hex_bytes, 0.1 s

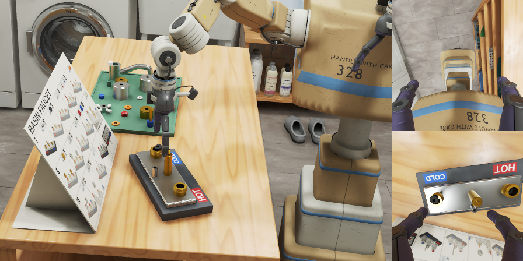R -28 826 1436, 0 100 1, 21 1 -98, 99, tips 0 -58 146, 0 58 147. L 523 624 1505, 0 100 0, -99 0 13, 126, tips 0 75 146, 0 -74 147. Base. Camera 1810, 4 48 87, 100 -8 0

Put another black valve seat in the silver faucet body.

80080987680080080034F8008008008008008007FA8087FE800800800000800800800800800800800800800
